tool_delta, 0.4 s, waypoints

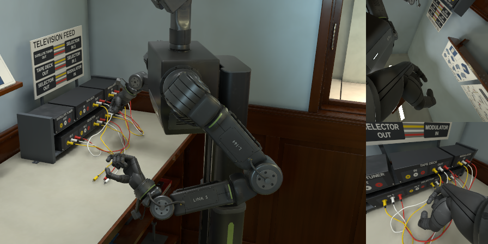R -290 728 1978, -42 82 -38, -40 20 89, 10, tips 14 23 91, 14 56 91, 6 36 62, -8 34 55, -18 34 49. L -199 601 1226, -89 -41 -22, 2 43 -90, 11, tips 14 -23 91, 14 -56 92, 6 -37 63, -8 -34 56, -18 -33 50. Base. Camera 892, 1 36 93, 100 -3 0

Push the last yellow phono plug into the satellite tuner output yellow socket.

R516376597520492446499t500499500i500500500m500500500l500500499 L500500500500500500500t500501500i500500500m500500500r500500499l501500499 B500500500
